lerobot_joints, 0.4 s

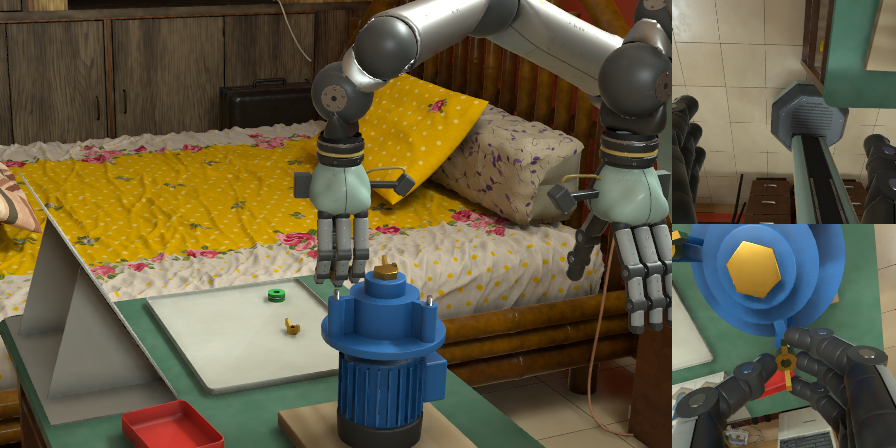R joints 119 4 -126 60 -76 41 62, 652 -99 274, 1 -1 -100, 18 98 -1, 12, tips 0 -14 144, 23 10 145, 0 16 147, -23 9 145. L joints 147 38 -125 118 -74 39 -108, 449 214 338, 0 0 -100, 0 -100 0, 126, tips 0 76 145, 23 -74 147, 0 -74 147, -23 -74 147. Torso joints 688. Base. Camera 1162 1165 781, -36 -88 -31, -93 37 2
{"right_j1.pos": 119.4, "right_j2.pos": 4.1, "right_j3.pos": -126.3, "right_j4.pos": 60.3, "right_j5.pos": -76.3, "right_j6.pos": 40.9, "right_j7.pos": 62.0, "right_grip.pos": 10, "right_thumb_x.pos": 0.0, "right_thumb_y.pos": -14.1, "right_thumb_z.pos": 144.2, "right_index_x.pos": 23.0, "right_index_y.pos": 9.5, "right_index_z.pos": 145.2, "right_middle_x.pos": 0.0, "right_middle_y.pos": 15.8, "right_middle_z.pos": 146.9, "right_ring_x.pos": -23.0, "right_ring_y.pos": 8.6, "right_ring_z.pos": 144.7, "left_j1.pos": 146.6, "left_j2.pos": 38.3, "left_j3.pos": -125.0, "left_j4.pos": 118.1, "left_j5.pos": -74.0, "left_j6.pos": 38.9, "left_j7.pos": -108.2, "left_grip.pos": 100, "left_thumb_x.pos": 0.0, "left_thumb_y.pos": 75.7, "left_thumb_z.pos": 144.9, "left_index_x.pos": 23.0, "left_index_y.pos": -74.0, "left_index_z.pos": 146.6, "left_middle_x.pos": 0.0, "left_middle_y.pos": -74.0, "left_middle_z.pos": 146.6, "left_ring_x.pos": -23.0, "left_ring_y.pos": -74.0, "left_ring_z.pos": 146.6, "t1.pos": 688.0, "forward.pos": 0.0, "left.pos": 0.0, "turn_left.pos": 0.0}

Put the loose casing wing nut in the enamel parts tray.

{"right_j1.pos": 124.6, "right_j2.pos": 5.7, "right_j3.pos": -131.6, "right_j4.pos": 64.5, "right_j5.pos": -72.6, "right_j6.pos": 45.8, "right_j7.pos": 60.9, "right_grip.pos": 0, "right_thumb_x.pos": 0.0, "right_thumb_y.pos": -4.3, "right_thumb_z.pos": 140.4, "right_index_x.pos": 23.0, "right_index_y.pos": 5.9, "right_index_z.pos": 143.9, "right_middle_x.pos": 0.0, "right_middle_y.pos": 4.0, "right_middle_z.pos": 142.8, "right_ring_x.pos": -23.0, "right_ring_y.pos": 6.1, "right_ring_z.pos": 143.8, "left_j1.pos": 146.5, "left_j2.pos": 38.2, "left_j3.pos": -124.9, "left_j4.pos": 118.1, "left_j5.pos": -74.0, "left_j6.pos": 38.9, "left_j7.pos": -108.1, "left_grip.pos": 100, "left_thumb_x.pos": 0.0, "left_thumb_y.pos": 75.7, "left_thumb_z.pos": 144.9, "left_index_x.pos": 23.0, "left_index_y.pos": -74.0, "left_index_z.pos": 146.6, "left_middle_x.pos": 0.0, "left_middle_y.pos": -74.0, "left_middle_z.pos": 146.6, "left_ring_x.pos": -23.0, "left_ring_y.pos": -74.0, "left_ring_z.pos": 146.6, "t1.pos": 688.0, "forward.pos": -0.1, "left.pos": 0.0, "turn_left.pos": 0.0}
